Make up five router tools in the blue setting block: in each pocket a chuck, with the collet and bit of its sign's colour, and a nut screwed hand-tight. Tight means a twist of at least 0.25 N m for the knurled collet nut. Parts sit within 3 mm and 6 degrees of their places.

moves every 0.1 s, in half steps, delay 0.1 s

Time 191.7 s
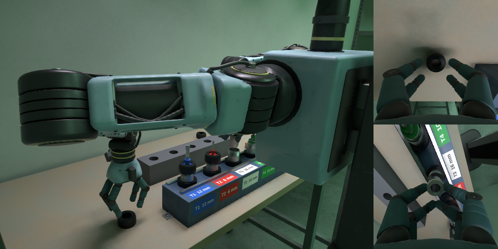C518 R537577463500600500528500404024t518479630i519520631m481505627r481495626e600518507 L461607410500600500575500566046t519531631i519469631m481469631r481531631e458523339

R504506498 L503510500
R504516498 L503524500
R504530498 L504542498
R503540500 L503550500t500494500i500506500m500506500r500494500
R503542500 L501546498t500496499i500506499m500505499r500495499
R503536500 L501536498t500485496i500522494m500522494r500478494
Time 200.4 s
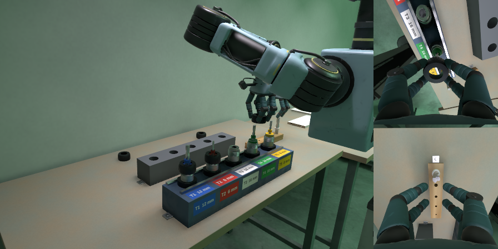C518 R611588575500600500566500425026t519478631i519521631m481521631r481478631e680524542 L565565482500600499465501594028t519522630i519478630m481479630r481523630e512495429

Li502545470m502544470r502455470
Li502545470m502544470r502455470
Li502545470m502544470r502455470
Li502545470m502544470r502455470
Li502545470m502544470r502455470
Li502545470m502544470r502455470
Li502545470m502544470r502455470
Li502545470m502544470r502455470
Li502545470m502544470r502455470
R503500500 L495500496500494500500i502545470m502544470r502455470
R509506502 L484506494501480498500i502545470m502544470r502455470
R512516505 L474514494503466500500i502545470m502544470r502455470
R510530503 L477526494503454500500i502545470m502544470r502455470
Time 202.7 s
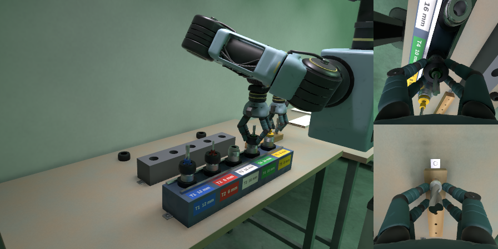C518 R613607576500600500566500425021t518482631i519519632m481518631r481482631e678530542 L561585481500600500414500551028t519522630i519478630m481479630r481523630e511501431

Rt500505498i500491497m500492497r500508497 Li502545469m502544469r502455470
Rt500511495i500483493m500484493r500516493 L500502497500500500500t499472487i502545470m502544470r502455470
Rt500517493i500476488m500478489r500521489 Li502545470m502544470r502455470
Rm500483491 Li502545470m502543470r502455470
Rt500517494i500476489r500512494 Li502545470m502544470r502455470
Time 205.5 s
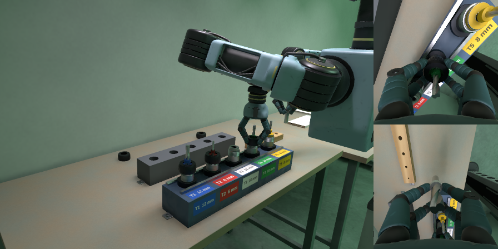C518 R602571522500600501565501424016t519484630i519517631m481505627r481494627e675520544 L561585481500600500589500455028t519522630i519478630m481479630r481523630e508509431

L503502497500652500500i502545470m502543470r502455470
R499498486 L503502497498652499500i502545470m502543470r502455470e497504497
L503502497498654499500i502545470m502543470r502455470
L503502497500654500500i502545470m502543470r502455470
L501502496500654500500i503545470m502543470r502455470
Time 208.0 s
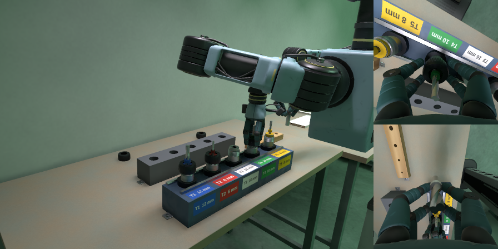C518 R601571517500600500566500424016t519484630i519517631m481505627r481494627e673519544 L561586481500600500466500406045t519531630i519470631m481470631r481531630e507512430

L500500497500352500500
L500500497500350500500m500501500e501490498
L500500497500350500500
L501498498500350500500
L501498498502350501500
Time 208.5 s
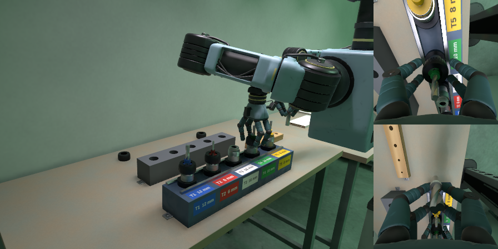C518 R601571517500600500565500424016t519484630i519517631m481505627r481494627e673519544 L561586481500600499566500425049t519532631i519467631m481468631r481532631e508510431

L501498498502350501500
L500500497502350501500e502492501
L500500497500350500500
L500500497500350500500
L500500497500350500500e504486501
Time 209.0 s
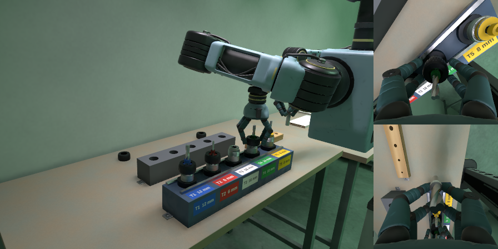C518 R601571517500600500565500424016t519484630i519517631m481505627r481494627e673519544 L561586481500600500600500505049t519532631i519467631m481468631r481532631e508509431

L500498497502350501500
L501498498502350501500
L503498497502350501500
L503500497500350500500
L500500497500350500500e503486500
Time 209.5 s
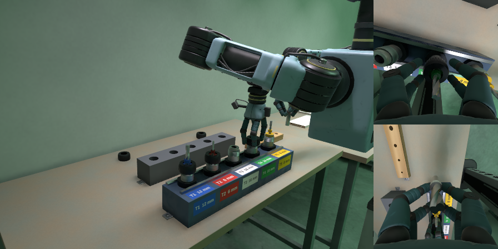C518 R602571517500600500565500424016t519484630i519517631m481505627r481494627e673519544 L561586481500600500540500591049t519532631i519467631m481468631r481532631e509506431

L500500497500350500500
Ri500474487 L500498497500350500500
L500500497500350500500
L500498497500350500500
L500500497500350500500e507484504
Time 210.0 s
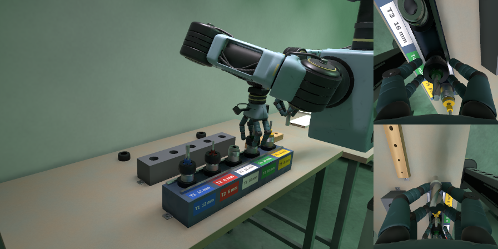C518 R601571517500600500566500424016t519484630i519517631m481505627r481494627e673519544 L561586481500600500454500589049t519532631i519467631m481468631r481532631e510504431

L501498498500350500500
L501500498500350500500t500493500i500507500m500507500r500492500
L501500498500350500500t500496499i500506499m500506499r500493499
L500500497500360500500t500484496i500524493m500524493r500476493
L500498497500398500500t500495500i500506500m500505500r500494500
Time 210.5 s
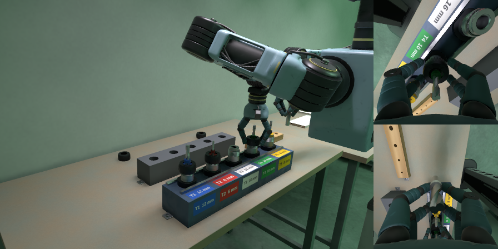C518 R602571517500600500566500424016t519484630i519517631m481505627r481494627e673519544 L561586481500600500400500499039t519528631i519472631m481473631r481527631e511501432

Lt500502501i500500501m500498501r500502501
Lt500489497i500518494m500518494r500482494
L501500496500502500500t500476491i500536483m500536483r500464483
L500500497500546500500m500536483r500464482
L500500497500592500500e497508500
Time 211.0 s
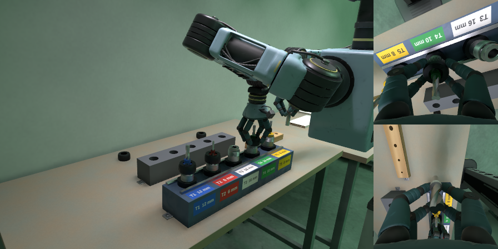C518 R602571517500600500566500424016t519484630i519517631m481505627r481494627e673519544 L561586482500600500406500465029t519523630i519478630m481477630r481523631e512500432

L500498497500628500500t499480492
L500498497500646500500t498479491i500535481m500535481r500463480
L500498497500652500500t498476489i500539477m500539477r500459476
L500498497500654500500t499473487i500543473m500543473r500456472
L500498497500654500500t499472486i500544471m500544471r500455470e494512498
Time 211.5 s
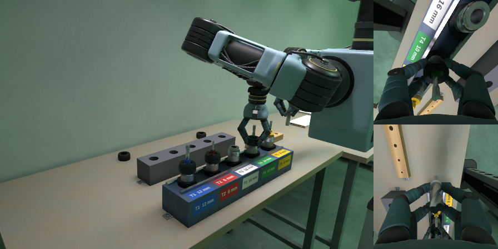C518 R602571517500600500565500424016t519484630i519517631m481505627r481494627e673519544 L561586481500600500408500539027t520522630i519478630m481478630r481522630e511503431

L500498497500654500500
L500498497502652501500m500544471
L500498497501652498500
L500498497501654498500
L500498497500654500500e497512500
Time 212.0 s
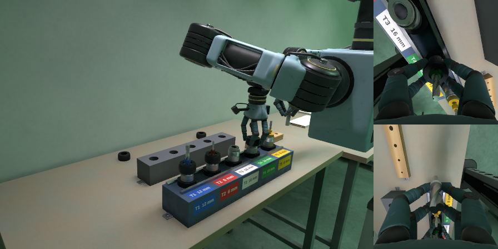C518 R601571517500600500566500424016t519484630i519517631m481505627r481494627e673519544 L561586481500600500485500599026t520521629i519478630m481478630r481522630e509506431

L501498498502654501500
L501498498502654501500
L501498498501654498500
L501498498500654500500e495506496
L501498498500652500500
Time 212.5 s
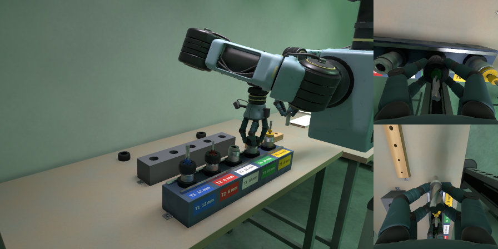C518 R601571517500600500566500424016t519484630i519517631m481505627r481494627e673519544 L561586481500600500577500564026t520521629i519479630m481478630r481522630e509508431

L501498498500652500500
L503498497501654498500
L503498497501654498500e497508497
Rt500514495 L501498496501654498500
L500498497500654500500
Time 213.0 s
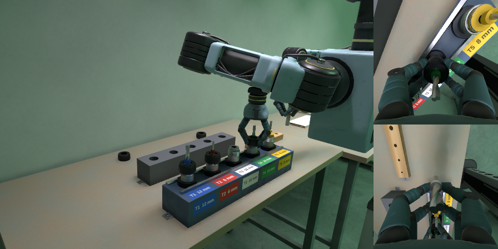C518 R601571517500600500566500424016t519484630i519517631m481505627r481494627e673519544 L561586481500600500595500468026t520521629i519479630m481478630r481522630e508510431

L500498497500654500500
L500498497500654500500
L500498497500652500500e498504499
L500498497498652499500
L500498497498652499500
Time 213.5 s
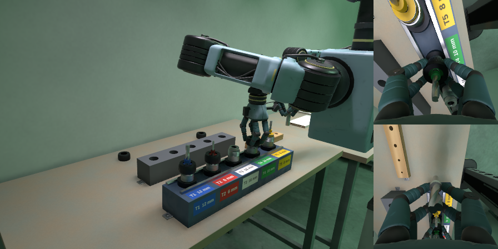C518 R602571517500600500565500424017t519484631i519517631m481505627r481494627e673519544 L561586482500600500522500402026t520521629i519479630m481478630r481522630e508512430

L500498497500644500500t498473488i501544471m501544471r501455470
L500498497500604500500i501544470m501544470r501455470
L500498497500560500500i501544471m501544471r501455470
Lt498473487i501544470m501544470r501455470
Lt498479491i501538478m501538478r501462478
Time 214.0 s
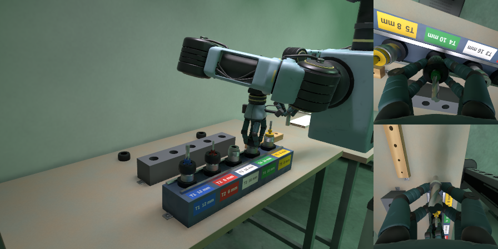C518 R602571517500600500565500424017t519484631i519517631m481505627r481494627e673519544 L561586482500600500441500419026t520521629i519479630m481478630r481522630e507513430

Lt498482494i502533483m502533483r502466483
Li502533483m502533483r502466482
Lt499486495i501526488m501526488r501473488
L500498497500498500500t500495499i500508498m500508498r500491498
L500498497500494500500t500501500i500499500m500499500r500501500
L500498497500488500500t500503500i500497500m500497500r500503500
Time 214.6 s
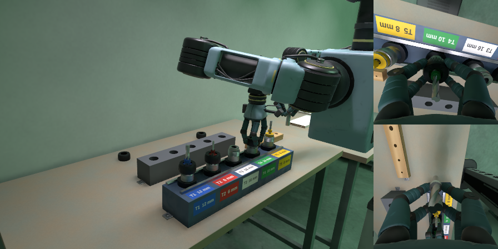C518 R602571517500600500566500424017t519484631i519517631m481505627r481494627e673519544 L561586482500600500441500420030t520523630i519477631m481476630r481523631e507513430

L500500497500474500500t500505500i500494500m500495500r500506500
L500500497500438500500t499508500i500492500m500493500r500508500e502492501
L500500497500398500500t499509501i500491500m500492500r500508500
L500498497500370500500t499505501i500495500m500495500r500504500
L501498496500356500500i500498500
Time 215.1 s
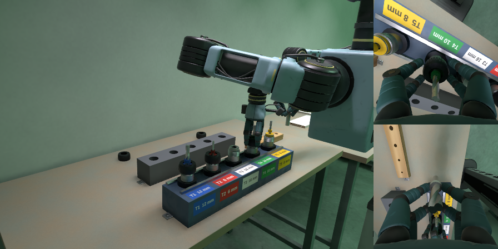C518 R601571517500600500566500424017t519484631i519517631m481505627r481494627e673519544 L561586482500600500481500402049t519533631i519468631m481468630r481532631e507512430

L501500496500352500500e503494503
L500500497500350500500
L500500497500348500500
L500498497500348500500
L500498497502348501500e504490501
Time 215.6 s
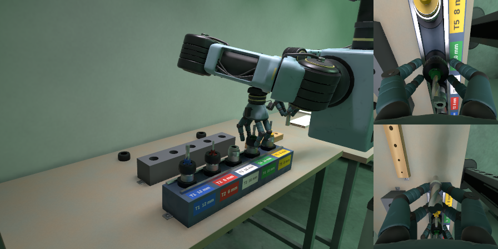C518 R601571517500600500566500424017t519484631i519517631m481505627r481494627e673519544 L561586481500600500572499431049t519532631i519467631m481468630r481532631e508511430

L500498497502348501500
L501500498502350501500
L501500498500350500500e505490504
L503500497500350500500
L500498497500348500500
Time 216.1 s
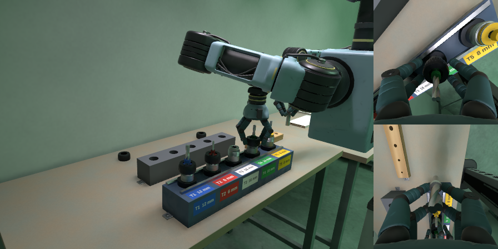C518 R602571517500600500565500424017t519484631i519517631m481505627r481494627e673519544 L561586481500600500599500514049t519532631i519467631m481468630r481532631e508509431

L500498497500348500500
L500498497500348500500e504488501
L500500497500348500500
L501500496500350500500
L503500497500350500500
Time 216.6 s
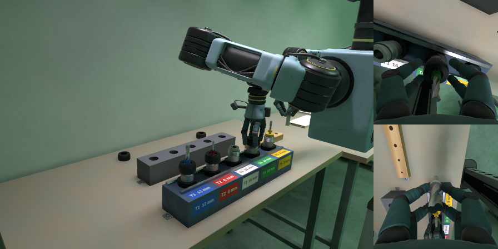C518 R601571517500600500566500424017t519484631i519517631m481505627r481494627e673519544 L561586481500600500541500591049t519532631i519467631m481468630r481532631e509507431

L501498498500350500500e504484501
L501498498500348500500
L500498497500348500500
L500500497500348500500
L500500497500350500500
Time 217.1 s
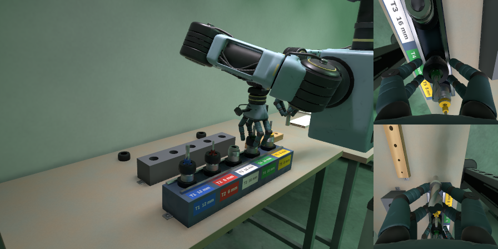C518 R602571517500600500566500424017t519484631i519517631m481505627r481494627e673519544 L561586481500600500437500577049t519532631i519467631m481468630r481532631e510504431

L500500497500350500500e507484504
L500500497500350500500t499493500i500507500m500507500r500493500
L500498497500348500500t499488500i500512500m500511500r500488500
L501498498500358500500t500492500i500508500m500508500r500492500
L501498498500398500500t500491498i500515497m500514497r500485497
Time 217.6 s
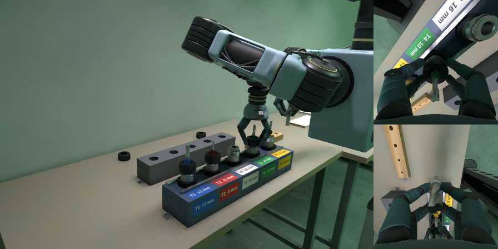C518 R601571517500600500566500424017t519484631i519517631m481505627r481494627e673519544 L561586481500600500400500498035t518525631i519474631m481474631r481526631e511502431

Lt500481492i500531487m500531487r500469486
Lt500470484i500545472m500545473r500455472
L500498497500502500500t500470484i500545471m500544472r500455470
L500498497500546500500t499472486
L500498497500592500500r500457472
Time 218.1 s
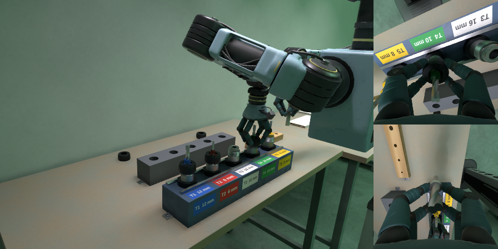C518 R601571517500600500566500424017t519484631i519517631m481505627r481494627e673519544 L561586481500600500406500466027t520521629i519478630m481478630r481522630e512501432

L500498497500628500500e496510499
L500498497500646500500
L500498497499652502500
L500498497502652501500
L500498497502654501500
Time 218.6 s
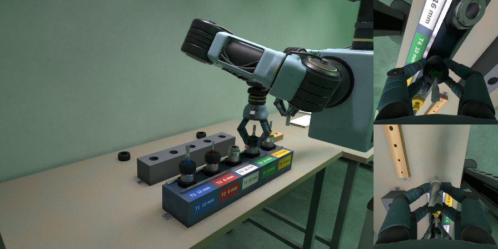C518 R602571517500600500565500424017t519484631i519517631m481505627r481494627e673519544 L561586482500600500412500548027t520521629i519478630m481478630r481522630e510503431

L500498497502654501500
L500498497502654501500
L500498497500652500500e499510502
L500498497500652500500
L500498497500654500500
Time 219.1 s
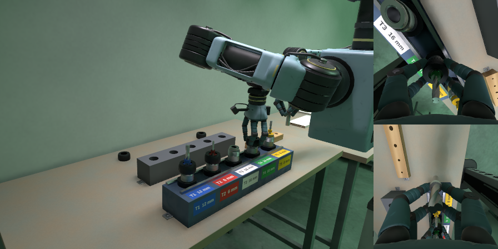C518 R602571517500600500565500424017t519484631i519517631m481505627r481494627e673519544 L561587481500600500495500600027t520521629i519478630m481478630r481522630e509506431

L500498497502654501500
L500498497503654500500
L500498497501654498500e497508497
L500498497500654500500
L500498497500654500500
